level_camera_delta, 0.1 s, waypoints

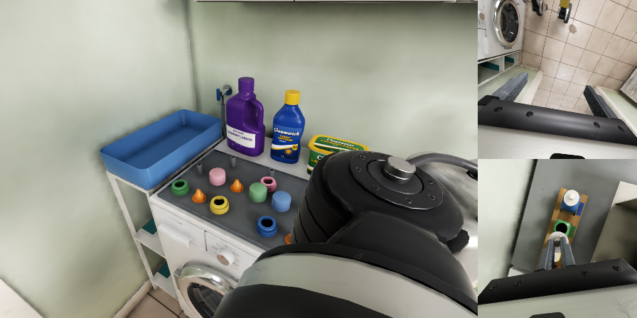R 614 300 421, 34 94 1, 0 1 -100, 13. L -365 62 -60, 0 100 0, -45 0 -89, 110. Base. Head -63 34. Camera 513, 0 56 83, 100 0 0

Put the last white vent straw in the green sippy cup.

R508501497500498500496 B500500500 E501500
